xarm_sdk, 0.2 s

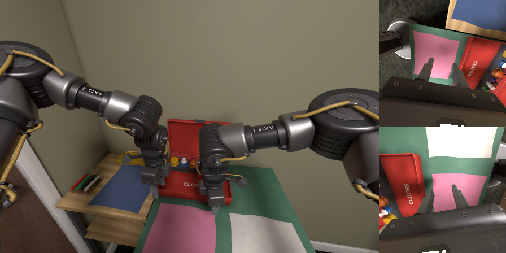R 478 12 139, 10 -7 -99, -96 -28 -8, 44. L 450 202 198, 0 0 -100, 100 2 0, 44. Base. Camera 139 21 612, 87 20 -45, 22 -98 0
right.set_servo_cartesian([477.9, 11.7, 139.4, -175.5, -5.2, -74.0])
right.set_gripper_position(338)
left.set_servo_cartesian([450.4, 202.5, 198.3, -179.8, -0.2, 91.2])
left.set_gripper_position(341)
base.move(0.0, 0.0, 0.0)

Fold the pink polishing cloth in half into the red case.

right.set_servo_cartesian([448.2, 17.3, 132.1, -178.1, -2.3, -82.2])
left.set_servo_cartesian([440.6, 205.3, 147.3, -179.8, -0.1, 91.1])
